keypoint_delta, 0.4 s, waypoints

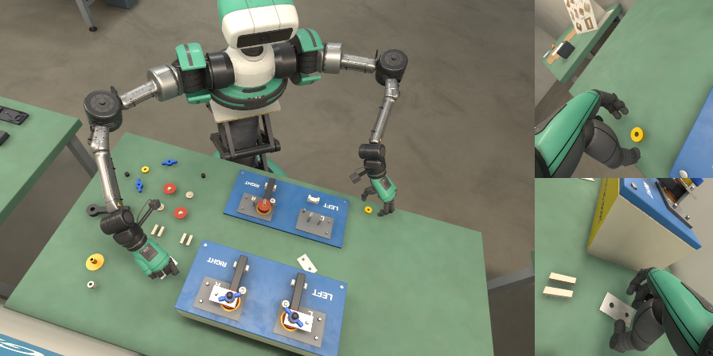R -236 967 269, 0 100 0, 79 0 -62, 27, tips 16 17 106, 16 76 107, 6 44 74, -10 40 66, -22 39 60. L 450 944 487, -1 100 -1, -70 0 71, 57, tips 15 -11 124, 24 -83 125, 6 -83 125, -10 -40 66, -22 -40 59. Base. Camera 990, 7 85 52, 100 -8 0

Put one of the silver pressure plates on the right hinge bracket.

R502528497504499496497499501t500500500i500500500m500500499r500500500l500500500 L500500500497500503503500497t500500500i500500500m500500500r500500500l500500499 B500500500
